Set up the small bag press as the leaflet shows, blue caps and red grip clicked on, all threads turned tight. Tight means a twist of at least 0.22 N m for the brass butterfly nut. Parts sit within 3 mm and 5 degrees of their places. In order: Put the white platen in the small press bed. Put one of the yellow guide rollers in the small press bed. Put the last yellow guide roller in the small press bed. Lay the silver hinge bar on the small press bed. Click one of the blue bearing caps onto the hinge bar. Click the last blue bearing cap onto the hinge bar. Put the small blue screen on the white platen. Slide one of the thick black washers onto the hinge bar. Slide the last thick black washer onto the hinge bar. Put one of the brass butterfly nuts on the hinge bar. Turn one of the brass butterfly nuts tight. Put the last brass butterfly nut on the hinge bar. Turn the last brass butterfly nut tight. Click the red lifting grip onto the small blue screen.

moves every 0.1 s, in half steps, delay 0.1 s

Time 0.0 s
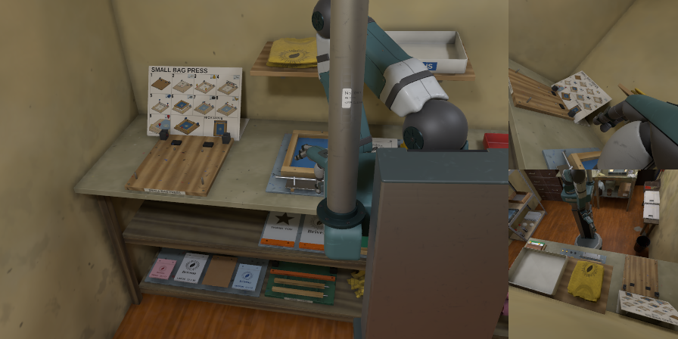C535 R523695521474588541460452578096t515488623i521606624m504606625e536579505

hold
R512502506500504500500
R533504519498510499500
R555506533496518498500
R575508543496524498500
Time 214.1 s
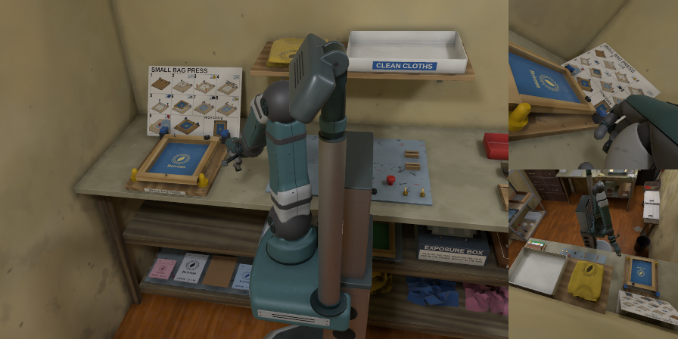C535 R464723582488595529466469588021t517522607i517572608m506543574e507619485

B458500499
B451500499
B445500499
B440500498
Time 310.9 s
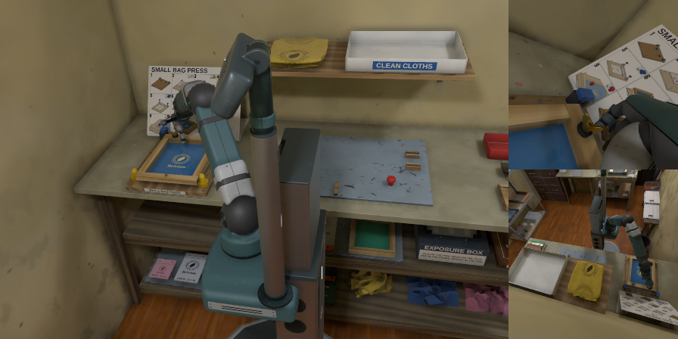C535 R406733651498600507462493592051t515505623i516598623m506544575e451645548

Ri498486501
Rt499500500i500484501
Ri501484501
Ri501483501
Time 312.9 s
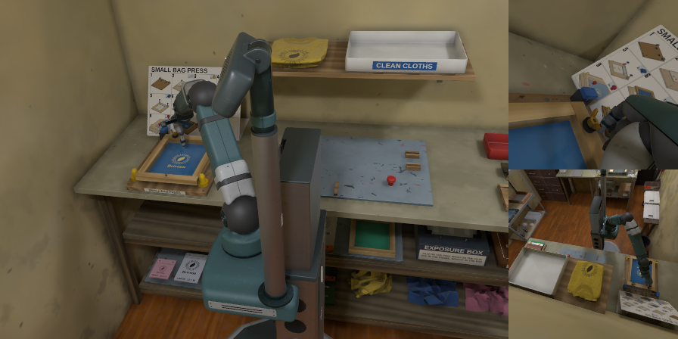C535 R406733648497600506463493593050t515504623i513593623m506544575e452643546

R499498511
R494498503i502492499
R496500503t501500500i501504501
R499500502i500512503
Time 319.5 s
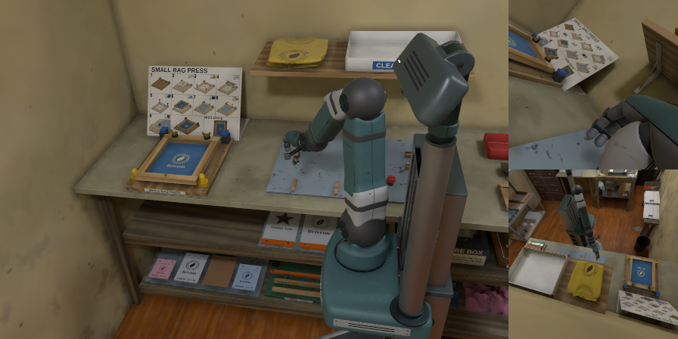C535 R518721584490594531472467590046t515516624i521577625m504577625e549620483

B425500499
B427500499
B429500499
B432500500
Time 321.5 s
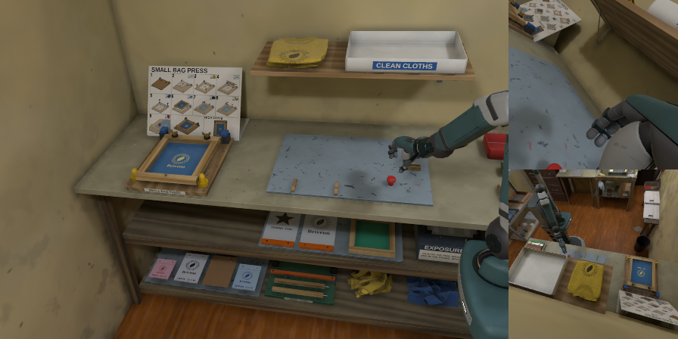C535 R600723566491596528472471591046t515516624i521577625m504577625e635620464

R490538520475500492500
R491536518477498493500
R492532516480498494500
R495524513485500494500
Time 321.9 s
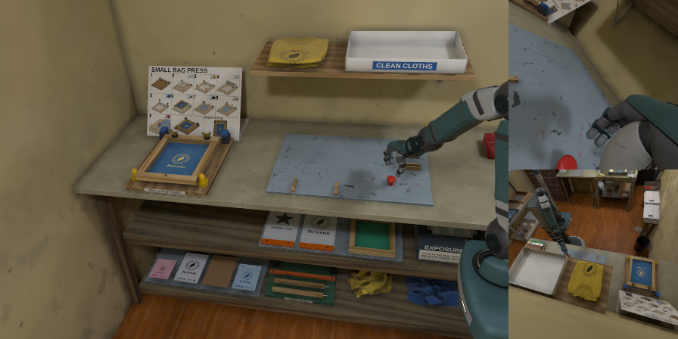C535 R598730570496599512470488595046t515516624i521577625m504577625e632622474

R497518510488500496500
hold
hold
hold
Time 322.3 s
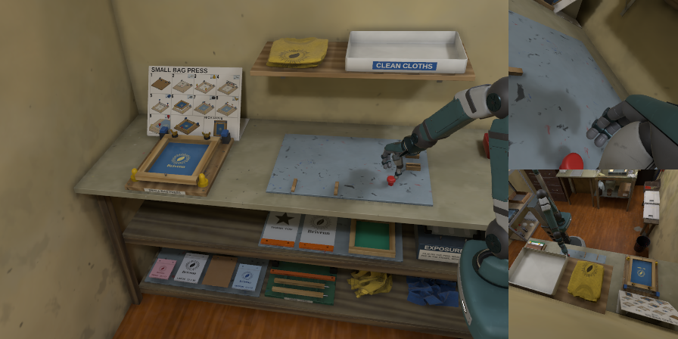C535 R598734571498600505470495595046t515516624i521577625m504577625e630624480

R500500500
hold
hold
R500502500
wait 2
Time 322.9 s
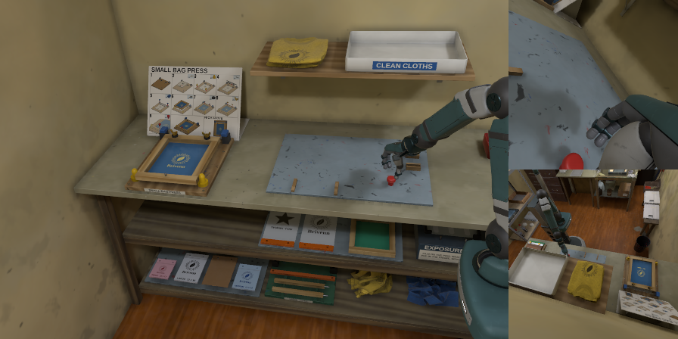C535 R598734571498600505470495595046t515516624i521577625m504577625e630624480

hold
R502510501
R502524501
R502530501
R501530498498500499500
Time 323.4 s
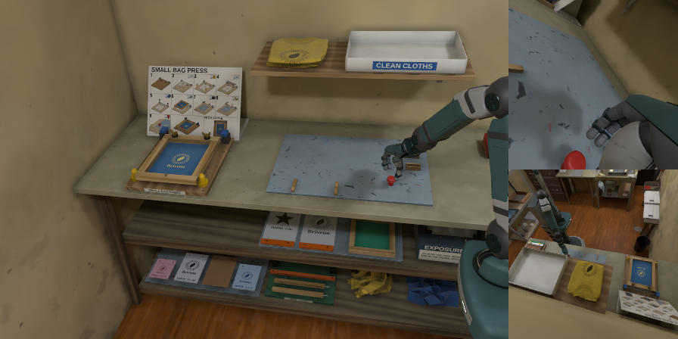C535 R598736571498600505470495595046t515516624i521577625m504577625e630624481

R501524498
R500520500
hold
hold
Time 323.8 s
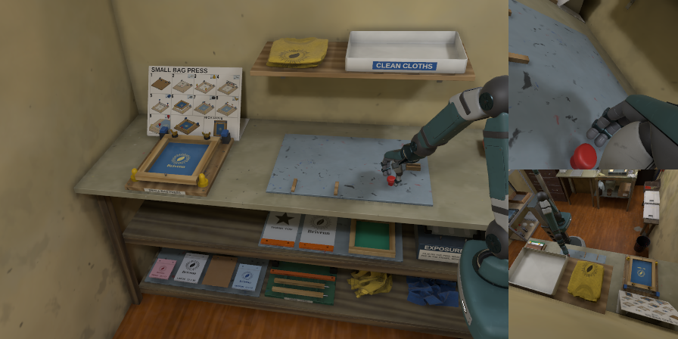C535 R598742571499600504470496595046t515516624i521577625m504577625e629626485

hold
R500500500
Rt500505500i500495500m500495500
hold
Rt500505500m500495500
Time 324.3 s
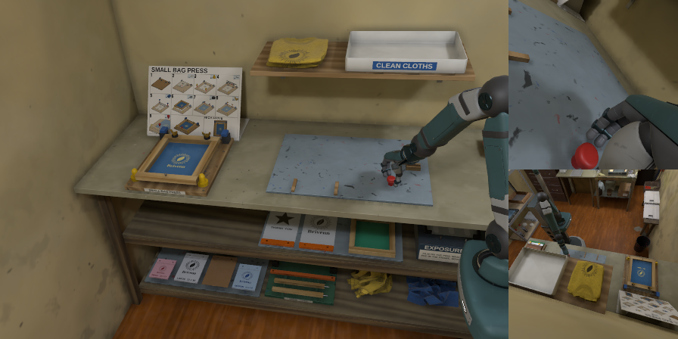C535 R598742571499600504470495595042t515518624i521575625m504575625e629626485

Rt500504500i500496500m500495500
Rt500504500i500496500m500495500
Ri500496500m500495500
Rt500504500i500496500m500495500
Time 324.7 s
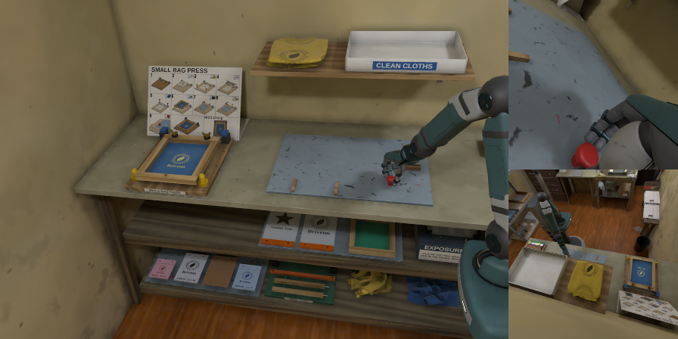C535 R598742571499600504470495595031t515523624i521569625m504569625e629626485

Rt500504500i500496500m500495500
Rt500504500i500496500m500495500
Rt500499500i500495500m500497500
Rt500503499i500499499m500499499
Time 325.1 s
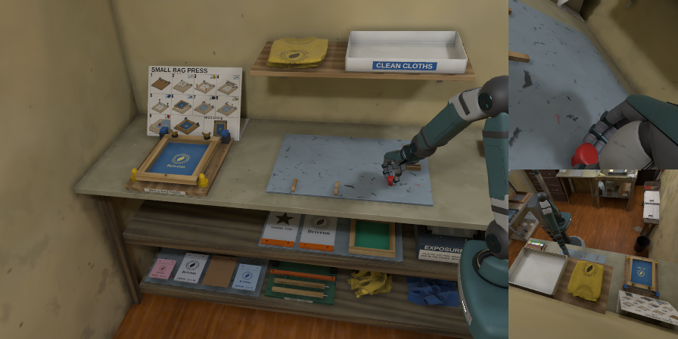C535 R598742571499600504470495595024t516525625i521565625m504564626e629626485

Rt500510498i500496499m500498499
Rt501517496i500494498m500496498
Rt501516496i500492498m500495498
R500496500t501516496i500490497m500493498
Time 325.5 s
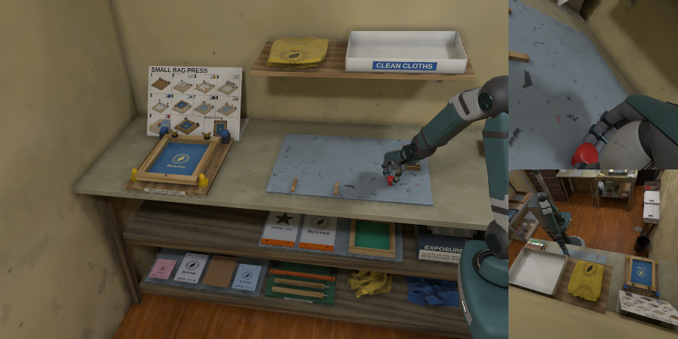C535 R598742571499600504470495595022t516528624i521565625m504564625e629626485

R500480500504500502500t501515496
R501458498507500504500
R499432488513500505500
R498418474520498506500
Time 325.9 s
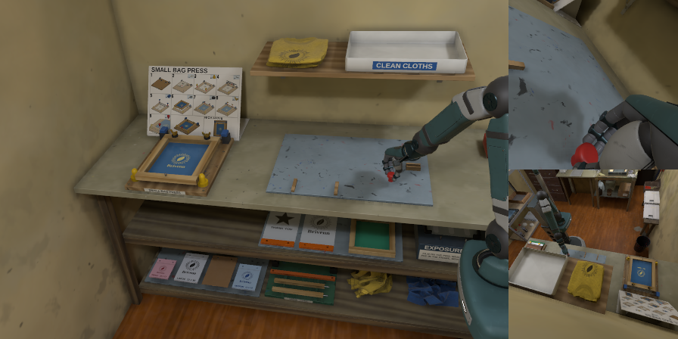C535 R598736571497600508471492595021t516528624i522564625m503563626e630624482

R491424448521494507500
R485440429519492507500
R484456426517490506500
R486466436513490505500
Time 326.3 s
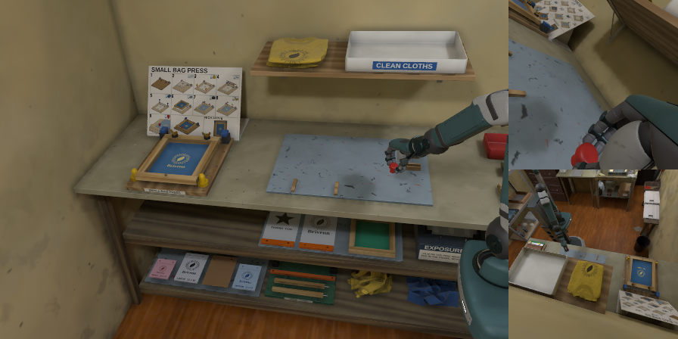C535 R596721560492597523467476591021t516528624i522564625m503563626e635620463

R487476451509492505500
R490482463505494503500
R495490479
hold
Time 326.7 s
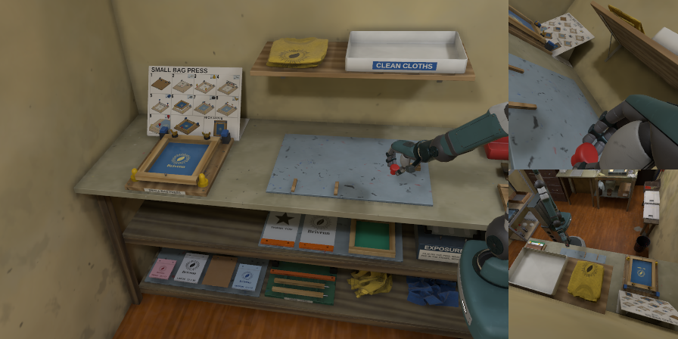C535 R594716551488595529463469588021t516528624i522564625m503563626e640619450

R497500501499500502500
R497500501
hold
hold
hold
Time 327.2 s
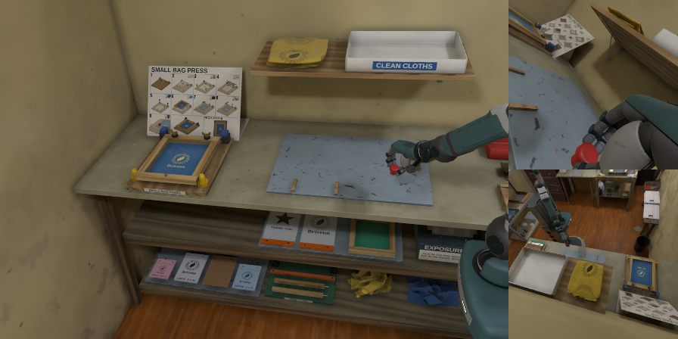C535 R594716550488595528463469588021t516528624i522564625m503563626e641619449

B502500500
B509500501
B519500503
B530500505
B540500507
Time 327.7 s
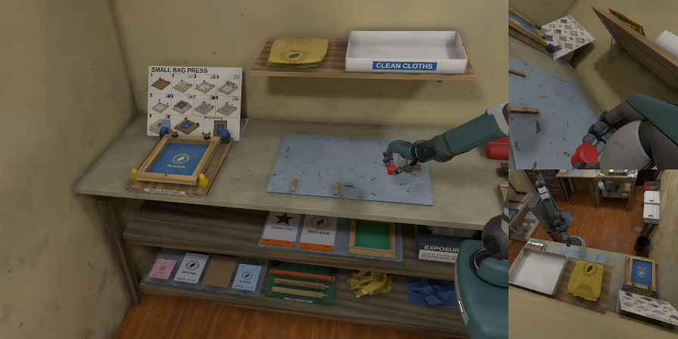C535 R590716551487595528463469588021t516528624i522564625m503563626e637619450

B549500508
B556501509
B562501510
B567501510
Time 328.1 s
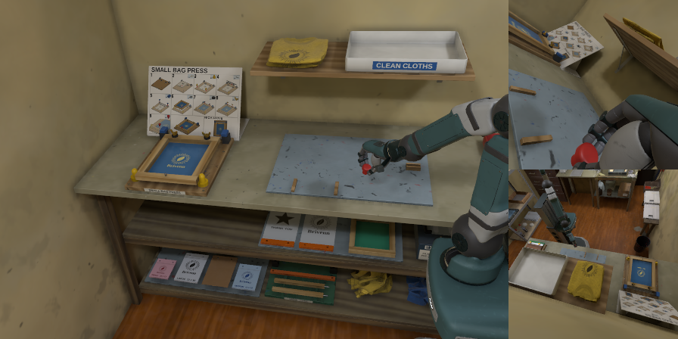C535 R569716554487595528461469587021t516528624i522564625m503563626e618619453

B569501509
B570501510
B570501510
B569500510
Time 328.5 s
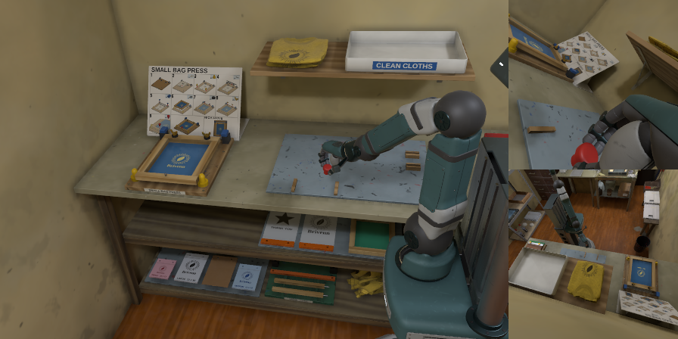C535 R537716557486595527459469586021t516528624i522564625m503563626e590619458

B565500509
B559500509
B553500510
B545500508
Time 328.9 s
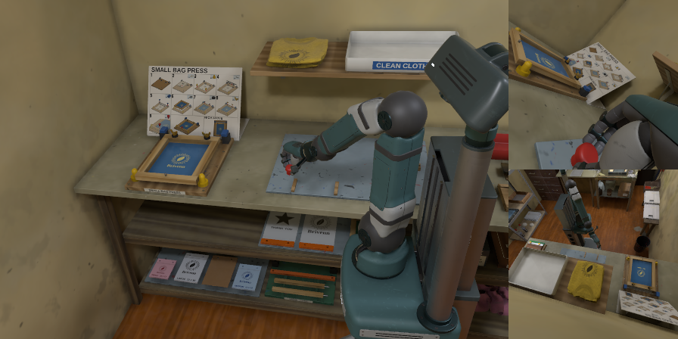C535 R508716560486595527456469585021t516528624i522564625m503563626e563619462

B536500506
B526500504
B516500503
B507500501
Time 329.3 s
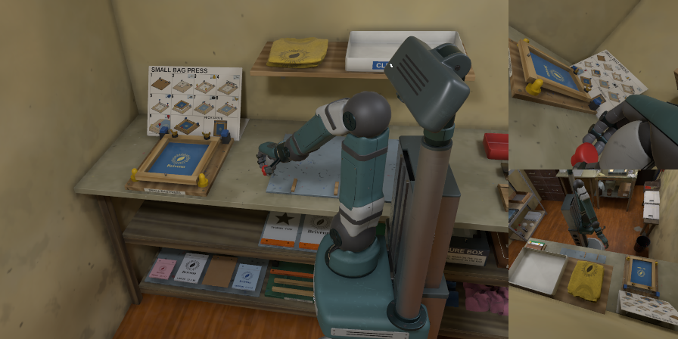C535 R490716561485595527455469584021t516528624i522564625m503563626e547619464

B507500499
Ri499490497m501493497 B515500497
B527500496
B537500494
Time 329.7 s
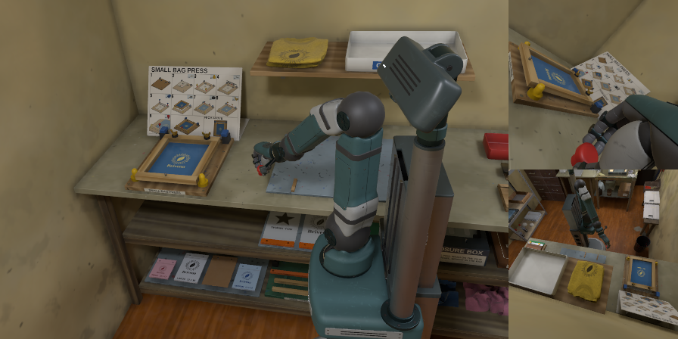C535 R487716561485595527455469584021t516528624i521564625m504563626e543619465

B546500493
B553500492
B560500491
B565499490
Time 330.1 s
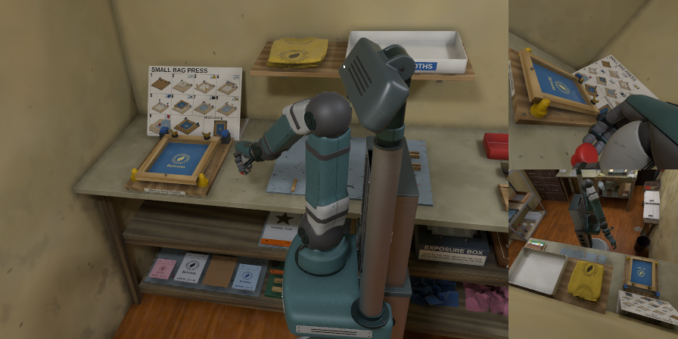C535 R470716565485595527456469584021t516527624i521564625m504563625e525619467

B568499490
B570499491
B571500491
B570499491
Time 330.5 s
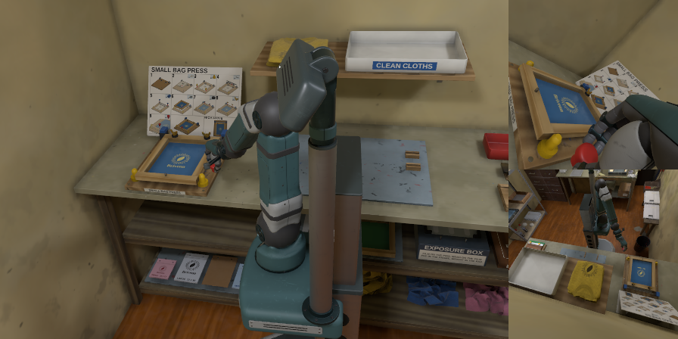C535 R445716571486595528459469586021t516527624i521564625m504563625e497619472

B566499490
B562499491
B556500494
B549500494
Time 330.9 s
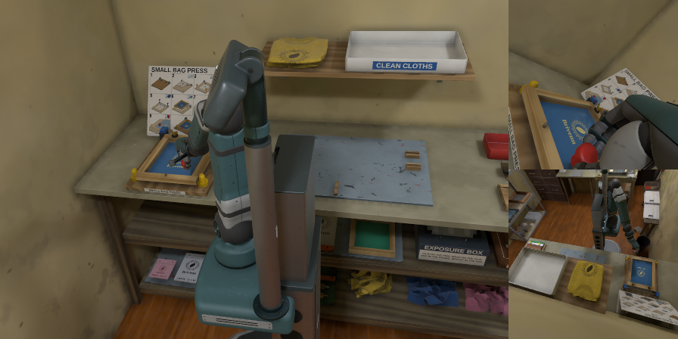C535 R420716578487595528461469587021t516527624i521564625m504563625e469619478

B540500494
B531500495
B520500497
B510500498
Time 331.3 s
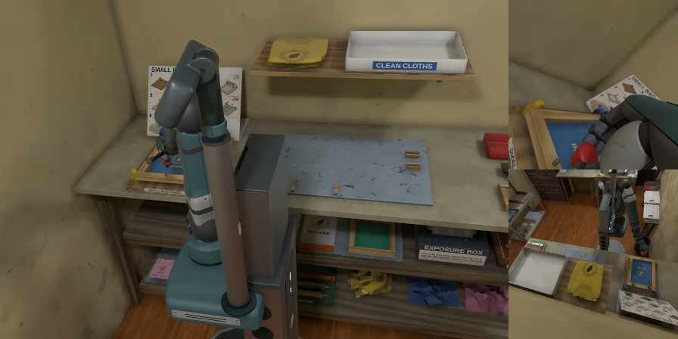C535 R404716583488595528462469587021t516527624i521564625m504563625e452619482

hold
hold
hold
hold
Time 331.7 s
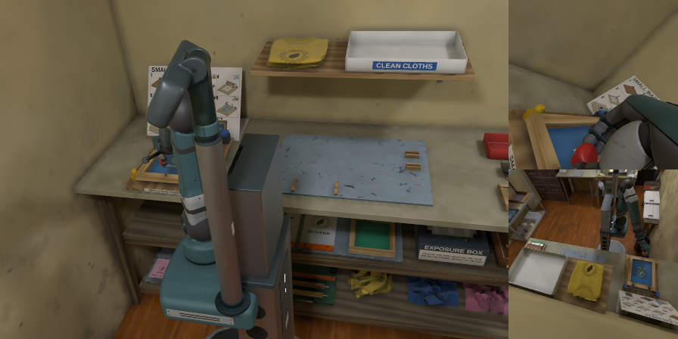C535 R402716583488595528463469588021t516527624i521564625m504563625e449619482

R495506509491500495500
R493512519484498492500
R489518526477498488500
R489520526475498487500
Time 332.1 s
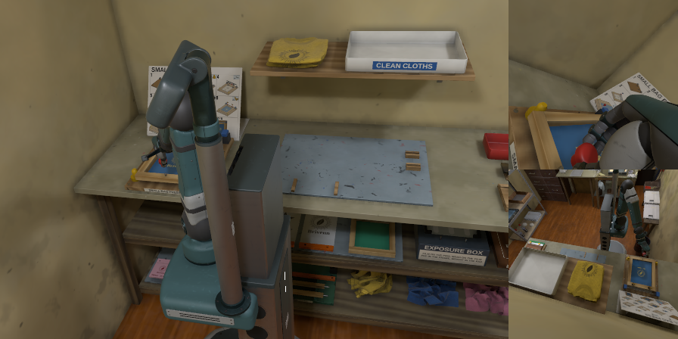C535 R401717585490597523462475589021t516527624i521564625m504563625e448619485

R490526524477498488500
R492534520482498491500
R495534513489498494500
R499526506
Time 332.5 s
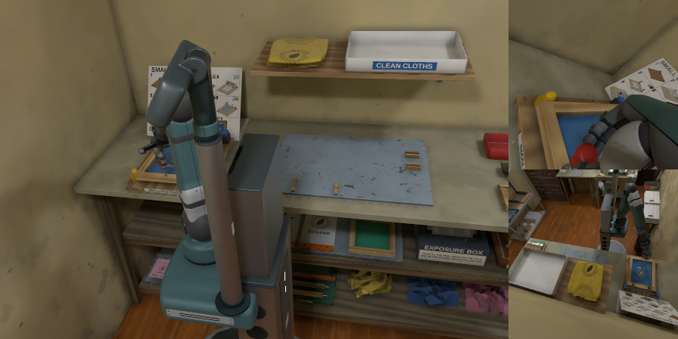C535 R399723589498600507459493591021t516527624i521564625m504563625e443620496

R500514500
R501506498500500500500
hold
hold
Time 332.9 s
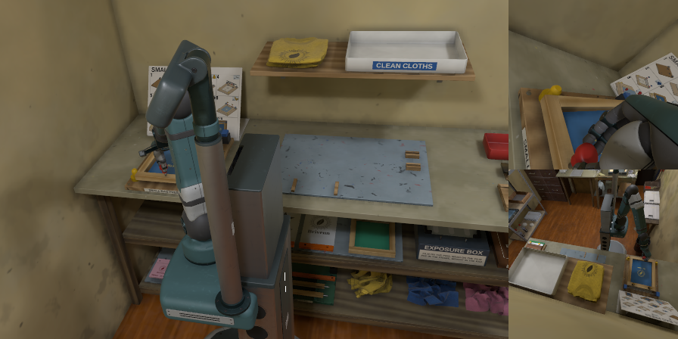C535 R399727590500600505459495591021t516527624i521564625m504563625e442620500

hold
R500502500
R500506500
R500510500
R500510500
